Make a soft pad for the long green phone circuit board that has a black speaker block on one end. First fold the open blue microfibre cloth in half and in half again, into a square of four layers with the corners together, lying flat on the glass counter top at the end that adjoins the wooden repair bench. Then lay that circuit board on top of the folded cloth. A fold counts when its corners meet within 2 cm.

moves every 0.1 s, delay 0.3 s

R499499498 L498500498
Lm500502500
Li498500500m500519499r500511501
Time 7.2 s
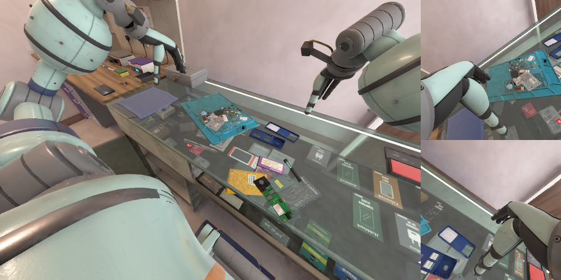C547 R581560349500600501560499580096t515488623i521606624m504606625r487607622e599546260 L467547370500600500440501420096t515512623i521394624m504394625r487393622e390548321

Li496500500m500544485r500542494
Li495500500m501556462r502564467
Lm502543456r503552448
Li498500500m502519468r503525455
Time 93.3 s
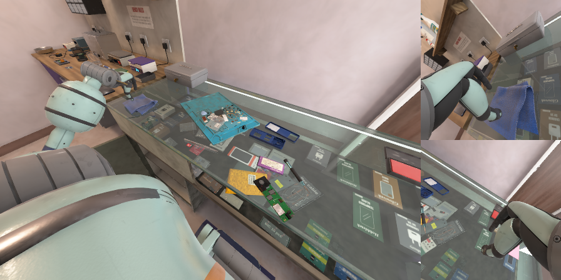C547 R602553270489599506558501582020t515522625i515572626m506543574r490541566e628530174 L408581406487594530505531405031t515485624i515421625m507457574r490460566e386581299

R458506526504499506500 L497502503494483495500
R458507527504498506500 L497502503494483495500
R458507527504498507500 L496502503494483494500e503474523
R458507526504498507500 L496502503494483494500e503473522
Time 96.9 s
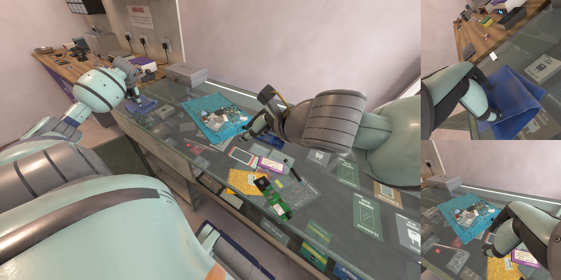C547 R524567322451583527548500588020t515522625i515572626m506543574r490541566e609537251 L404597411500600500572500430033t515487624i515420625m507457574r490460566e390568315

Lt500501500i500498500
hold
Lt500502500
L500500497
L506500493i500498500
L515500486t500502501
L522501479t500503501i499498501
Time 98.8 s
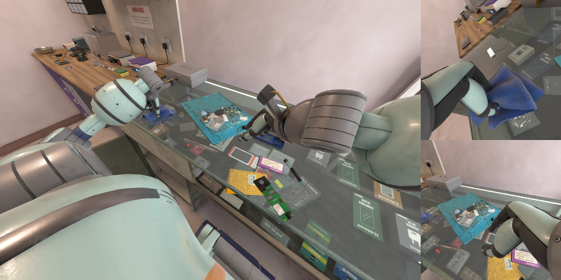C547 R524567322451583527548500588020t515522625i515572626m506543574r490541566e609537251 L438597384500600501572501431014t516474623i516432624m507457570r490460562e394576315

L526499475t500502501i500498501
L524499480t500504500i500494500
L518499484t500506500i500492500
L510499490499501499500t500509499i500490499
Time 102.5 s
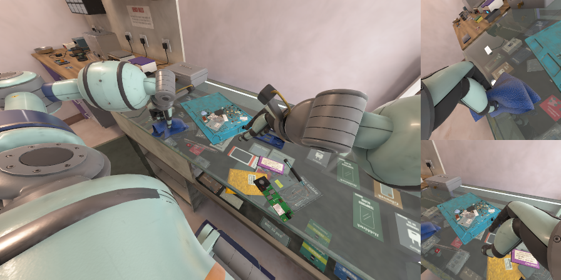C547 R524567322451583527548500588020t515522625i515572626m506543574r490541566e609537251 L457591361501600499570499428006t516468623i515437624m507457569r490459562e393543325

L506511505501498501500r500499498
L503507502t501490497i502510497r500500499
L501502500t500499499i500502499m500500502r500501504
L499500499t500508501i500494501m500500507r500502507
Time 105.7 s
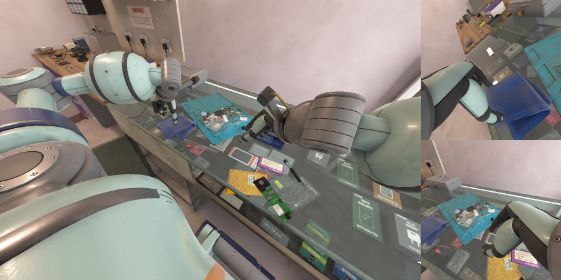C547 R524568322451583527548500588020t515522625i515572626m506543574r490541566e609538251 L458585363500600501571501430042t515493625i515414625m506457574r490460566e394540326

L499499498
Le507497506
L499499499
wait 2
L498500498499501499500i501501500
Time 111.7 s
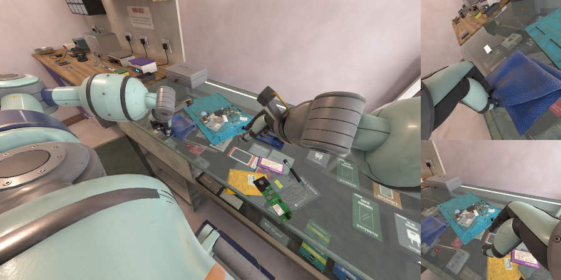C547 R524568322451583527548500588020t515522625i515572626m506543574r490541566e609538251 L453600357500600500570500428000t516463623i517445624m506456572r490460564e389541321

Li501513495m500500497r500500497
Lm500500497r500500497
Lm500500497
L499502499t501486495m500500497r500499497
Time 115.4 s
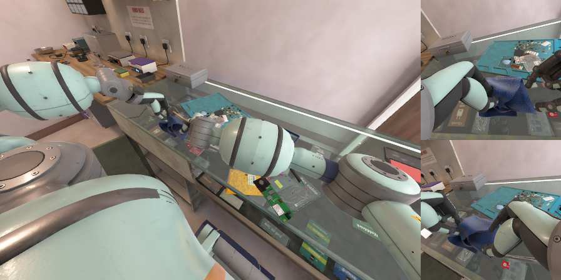C547 R474588351437570534548500588019t515523625i515571626m506543574r490541566e565559275 L456587364528596491470500405000t518462624i516445624m506455563r490456555e371535288

R496516509501500500500e494510499
R496517508e493520496
R497516505e493522495
R498515501
R499511499
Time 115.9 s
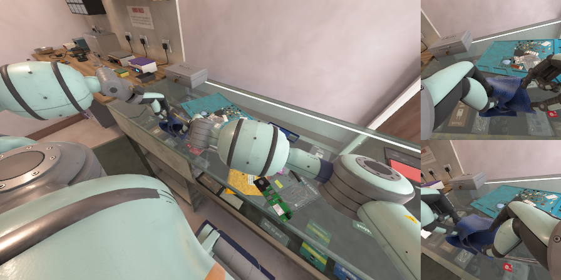C547 R473593355437570535548500588020t515522625i515571626m506543574r490541566e562563275 L456587364528596491470500405000t518462624i516445624m506455563r490456555e371535288

R499505499
Ri499500500
hold
hold
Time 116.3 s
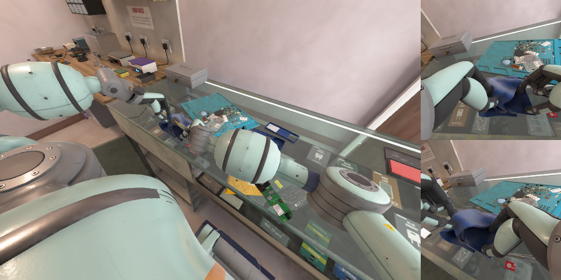C547 R473599356437569535548500588019t515522625i516571626m506543574r490541566e561568274 L456587364528596491470500405000t518462624i516445624m506455563r490456555e371535288

hold
R499501499499501499500i499501499
R499502499
R499502499499500500500
Ri499501500
Rt500499499
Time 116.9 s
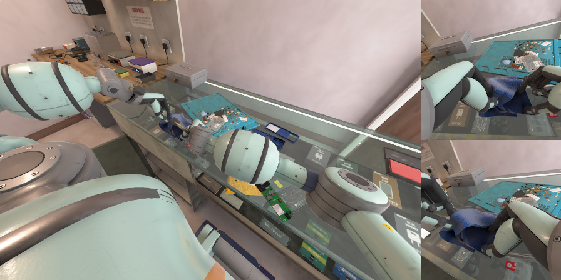C547 R472599356438570535549499587019t515522625i515571625m506543574r490541566e560568274 L456587364528596491470500405000t518462624i516445624m506455563r490456555e371535288

Rt500504500i500499501
R500502499i500497501
hold
Ri500498500
Rt500509498i500490498m500500498r500500499
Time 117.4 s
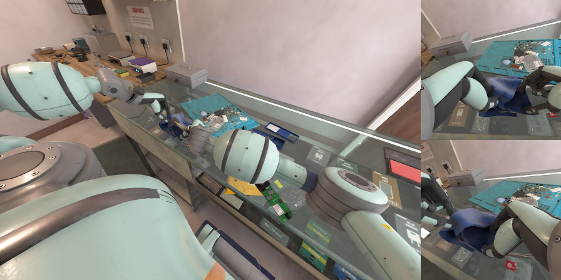C547 R472599356437570535548500588018t515524624i515571625m506543574r490541566e560568274 L456587364528596491470500405000t518462624i516445624m506455563r490456555e371535288

Rt500516496i501484496m500500497r500500497
R499503498t501517495i502483495m500500497
Rt501513496m500500497r500500497
R499501499i501491497m500500497r500500497
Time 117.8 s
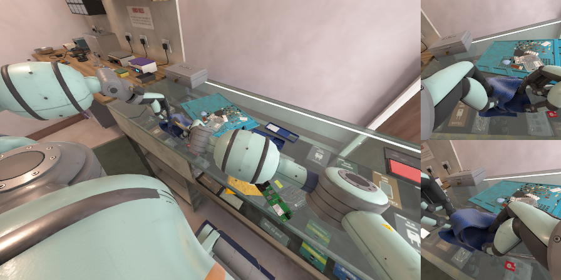C547 R473599356437570535548500588009t516530624i516565625m506543573r490541565e560568274 L456587364528596491470500405000t518462624i516445624m506455563r490456555e371535288

Rm500500497
R499501499t500510497m500500497r500500497
R499502499i501490497m500500497r500501497
Rm500500497
Rt501511497m500500497r500501498
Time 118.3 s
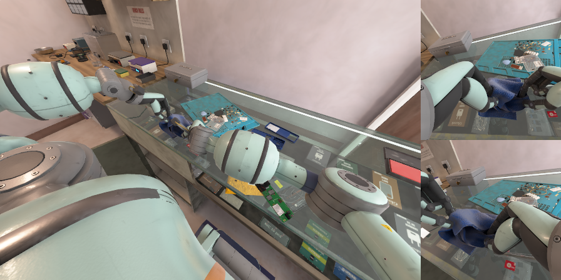C547 R473600356437570535548500588000t516537622i517558623m506544568r490541560e560568274 L456587364528596491470500405000t518462624i516445624m506455563r490456555e371535288

Ri502489496m500500497r500501498
Rt501512496m500501498
Rr500501499
Rm500501499
hold
R499497499 L499498500
R499489499 L500494501
R500480501 L501490504500501500500
R501473502 L501486506500503501500
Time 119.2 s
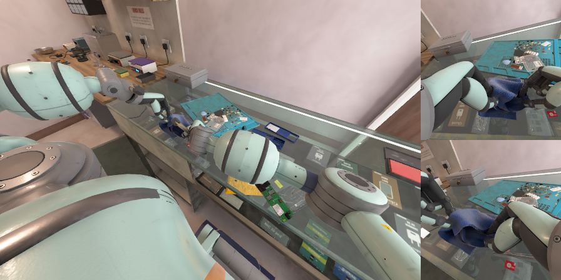C547 R473600356437570535548500588000t516538623i517558624m506545563r490543556e560568274 L456587364528596491470500405000t518462624i516445624m506455563r490456555e371535288

R502467503e504481505 L502482508501505502500
R503462505e505474506 L502478512501507502500
R504458506i501488496e505465507 L502473514501509503500
R505457506e507455506 L502469513501510503500
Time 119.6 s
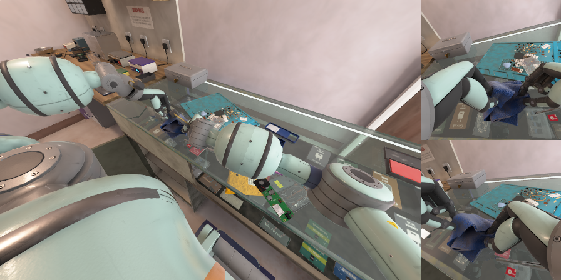C547 R473591357437570534548500588000t516538623i517558624m506545563r490543556e561562275 L457582366527596491467500406000t518462624i516445624m506455563r490456555e372535291

R505455505e506452504 L502465511502509503500
R505454503t501512496 L501460508503509504500
R504453502t501513496i502488496e503452498 L500457507503510504500
R504455502e502449496 L499457507502510504500
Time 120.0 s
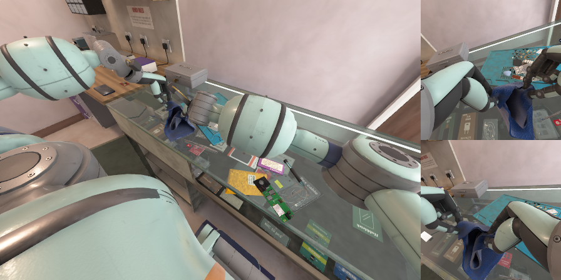C547 R475573360437570534548500588000t516538623i516557624m506545563r490543556e563543278 L458570372521597489455500411000t518462624i516445624m506455563r490456555e375536299

R503460502e501459494 L499463505502508503500
R502471501t501513495i502487495e500474495 L500472504502506502500
R502482500 L500484502501503502500
L499493500500501501500
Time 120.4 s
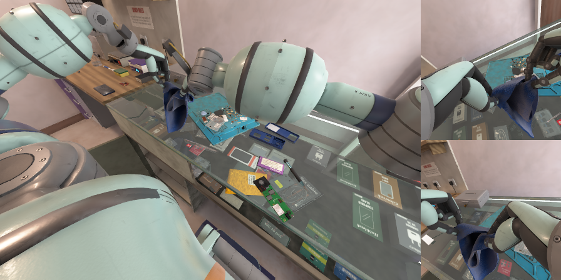C547 R477554361437570534548500588000t516538623i516558624m506545563r490543556e563523276 L458552376514599490443500418000t518462624i516445624m506455563r490456555e380536308

R500498499
hold
hold
hold
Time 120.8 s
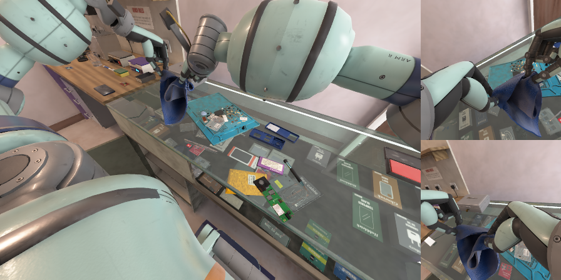C547 R478547362437570534548500588000t515538623i516558624m506545563r490543556e563518275 L458546377512599491439500420000t518462624i516445624m506455563r490456555e381536311

hold
L500500500
hold
hold
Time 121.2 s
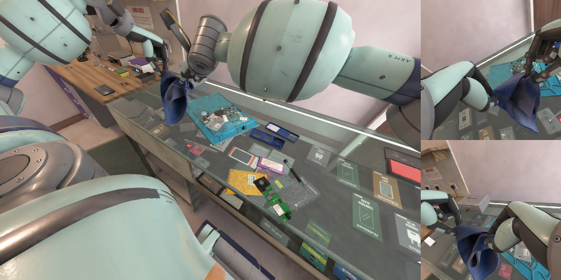C547 R478547362437570534548500588000t515538623i516558624m506545563r490543556e563519275 L458546377512599491439500420000t518462624i516445624m506455563r490456555e381536311

hold
hold
hold
hold
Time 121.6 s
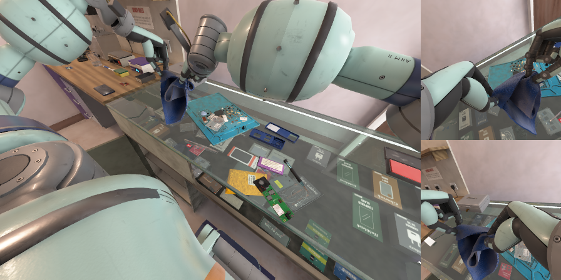C547 R478547362437570534548500588000t515538623i516558624m506545563r490543556e563519275 L458547377512599491440500420000t518462624i516445624m506455563r490456555e382536311

hold
hold
hold
hold
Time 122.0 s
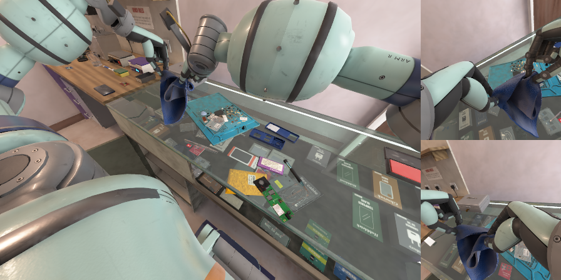C547 R478547362437570534548500588000t515538623i516558624m506545563r490543556e563519275 L458547377512599491440500420000t518462624i516445624m506455563r490456555e382536311

hold
hold
hold
hold
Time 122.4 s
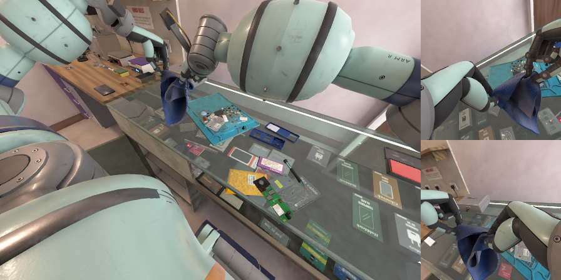C547 R478547362437570534548500588000t515538623i516558624m506545563r490543556e563519275 L458547377512599491439500420000t518462624i516445624m506455563r490456555e382536311

hold
hold
hold
hold
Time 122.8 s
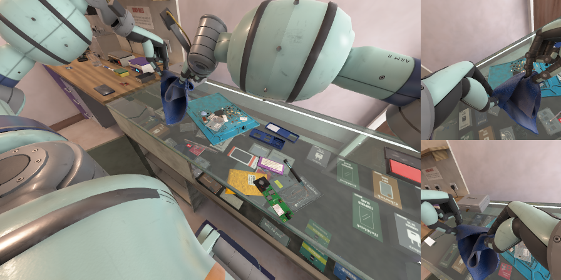C547 R478547362437570534548500588000t515538623i516558624m506545563r490543556e563519275 L458547377512599491439500420000t518462624i516445624m506455563r490456555e382536311

hold
hold
hold
hold
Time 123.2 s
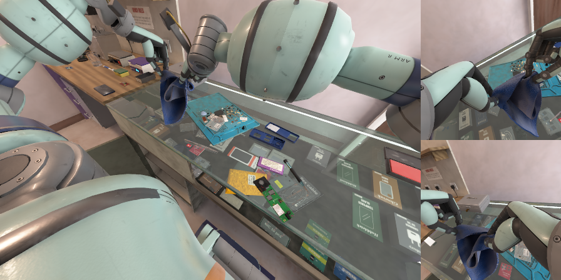C547 R478547362437570534548500588000t515538623i516558624m506545563r490543556e563519275 L458547377512599491440500420000t518462624i516445624m506455563r490456555e382536311

hold
hold
hold
hold
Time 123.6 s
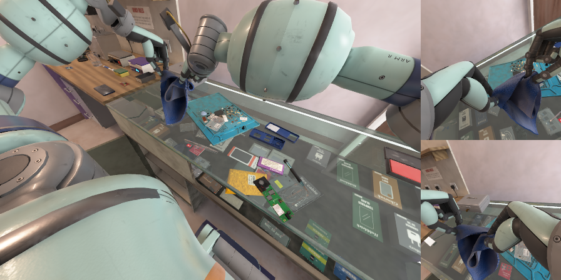C547 R478547362437570534548500588000t515538623i516558624m506545563r490543556e563519275 L458547377512599491440500420000t518462624i516445624m506455563r490456555e382536311

hold
hold
hold
hold
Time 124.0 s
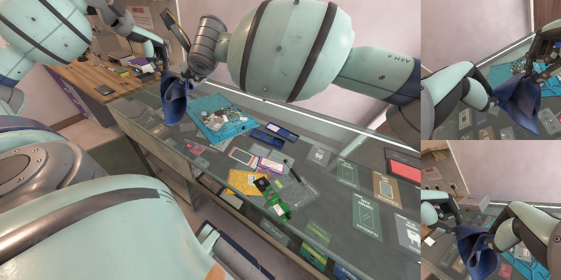C547 R478547362437570534548500588000t515538623i516558624m506545563r490543556e563519275 L458547377512599491440500420000t518462624i516445624m506455563r490456555e382536311

hold
hold
hold
hold
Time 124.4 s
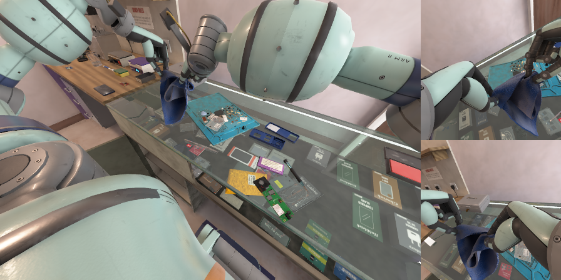C547 R478547362437570534548500588000t515538623i516558624m506545563r490543556e563519275 L458547377512599491440500420000t518462624i516445624m506455563r490456555e382536311

hold
hold
hold
hold
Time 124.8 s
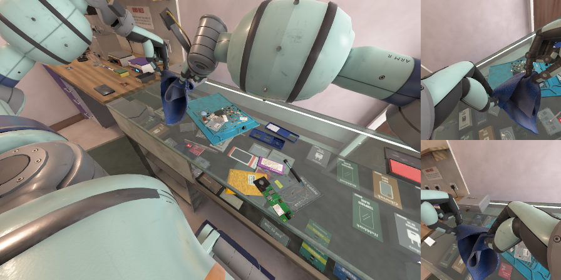C547 R478547362437570534548500588000t515538623i516558624m506545563r490543556e563519275 L458547377512599491440500420000t518462624i516445624m506455563r490456555e382536311

hold
hold
hold
hold
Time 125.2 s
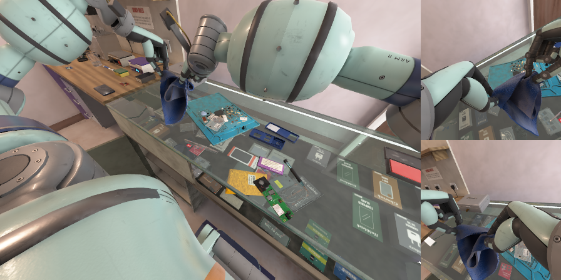C547 R478547362437570534548500588000t515538623i516558624m506545563r490543556e563519275 L458547377512599491440500420000t518462624i516445624m506455563r490456555e382536311

hold
hold
hold
hold
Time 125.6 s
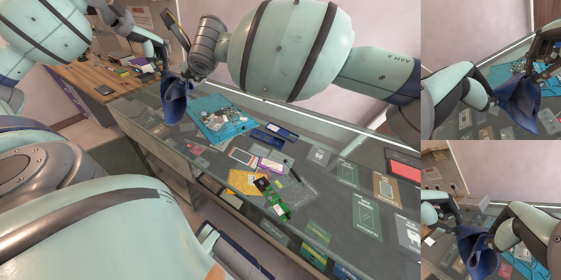C547 R478547362437570534548500588000t515538623i516558624m506545563r490543556e563519275 L458547377512599491440500420000t518462624i516445624m506455563r490456555e382536311

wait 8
Rt501509497i502490497m500500502r500499501
Rt500501500i500498500m500500504r500499505
Rt499494501i499504501m500499510r500499505
Rt500493501i499505501m500499506r500497507
Rt500493501i499505501r500499506
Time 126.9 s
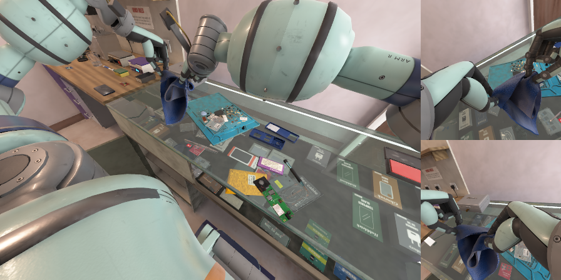C547 R478547362437570534548500588000t515537623i516558625m507545564r490542558e563519275 L458547377512599491439500420000t518462624i516445624m506455563r490456555e382536311

Rt500496500i500503500m500500502
Rt500499500i500501500m500499503
Rm500500502r500500501
Rt500501500m500500502
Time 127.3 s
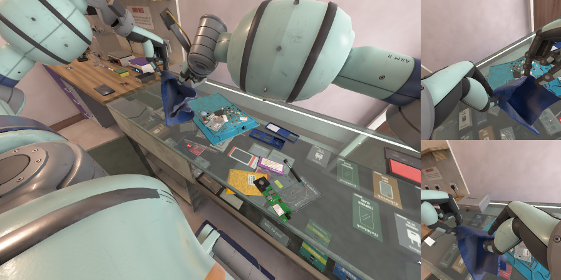C547 R478547362437570534548500588008t515530624i515563626m507544571r490540565e563519275 L458547377512599491439500420000t518462624i516445624m506455563r490456555e382536311

hold
hold
hold
hold
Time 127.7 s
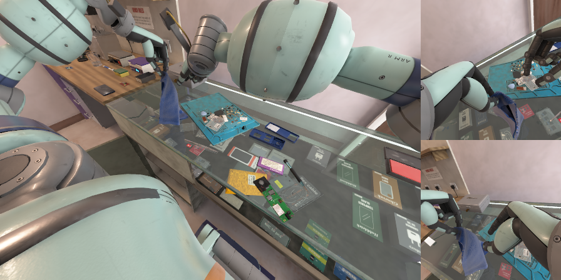C547 R478547362437570534548500588008t515530624i515564626m507543574r490540566e563519275 L458547377512599491439500420000t518462624i516445624m506455563r490456555e382536311

hold
hold
hold
hold
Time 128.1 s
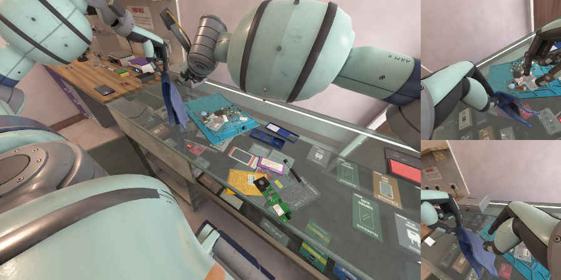C547 R478547362437570534548500588008t515530624i515564626m507543574r490540566e563519275 L458547377512599491439500420000t518462624i516445624m506455563r490456555e382536311

hold
hold
hold
hold
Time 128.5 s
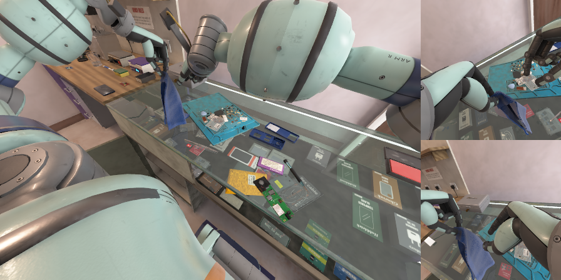C547 R478547362437570534548500588008t515530624i515564626m507543574r490540566e563519275 L458547377512599491439500420000t518462624i516445624m506455563r490456555e382536311

hold
hold
hold
hold
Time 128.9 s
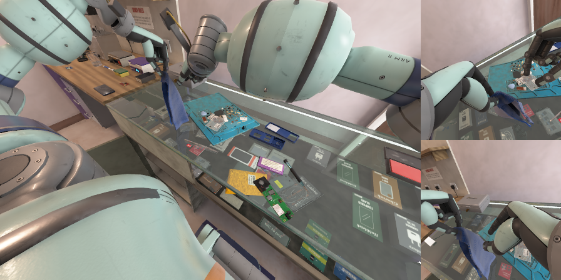C547 R478547362437570534548500588008t515530624i515564626m507543574r490540566e563519275 L458547377512599491439500420000t518462624i516445624m506455563r490456555e382536311

hold
hold
hold
hold
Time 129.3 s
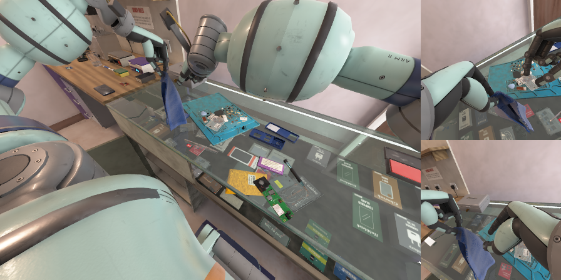C547 R478547362437570534548500588008t515530624i515564626m507543574r490540566e563519275 L458547377512599491439500420000t518462624i516445624m506455563r490456555e382536311

hold
hold
hold
hold
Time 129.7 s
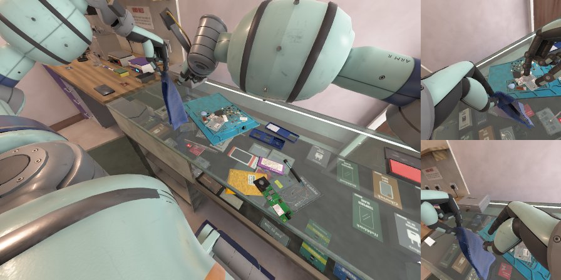C547 R478547362437570534548500588008t515530624i515564626m507543574r490540566e563519275 L458547377512599491439500420000t518462624i516445624m506455563r490456555e382536311

hold
hold
hold
hold
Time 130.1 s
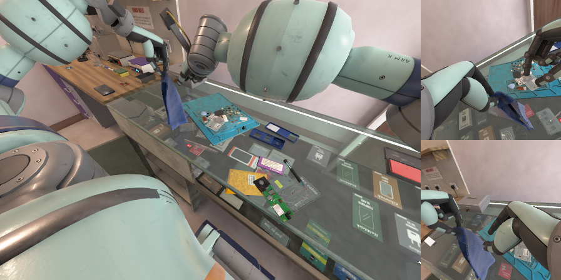C547 R478547362437570534548500588008t515530624i515564626m507543574r490540566e563519275 L458547377512599491439500420000t518462624i516445624m506455563r490456555e382536311

hold
hold
hold
hold
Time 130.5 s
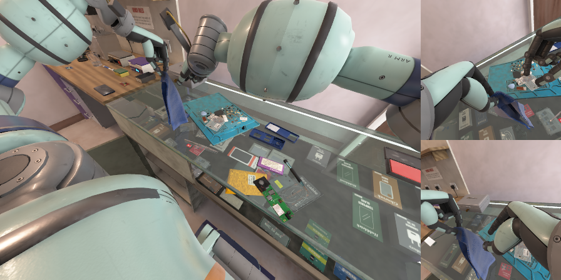C547 R478547362437570534548500588008t515530624i515564626m507543574r490540566e563519275 L458547377512599491439500420000t518462624i516445624m506455563r490456555e382536311

hold
hold
hold
hold
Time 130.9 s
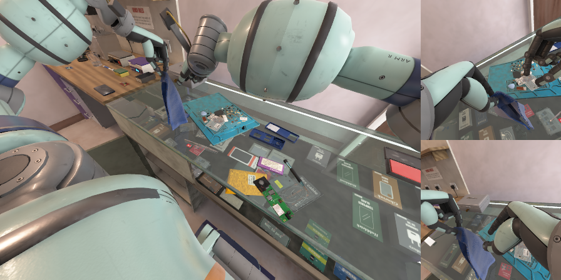C547 R478547362437570534548500588008t515530624i515564626m507543574r490540566e563519275 L458547377512599491439500420000t518462624i516445624m506455563r490456555e382536311

hold
hold
hold
hold
R508503491502502502500t500499500i500501500 L499494498500496500500
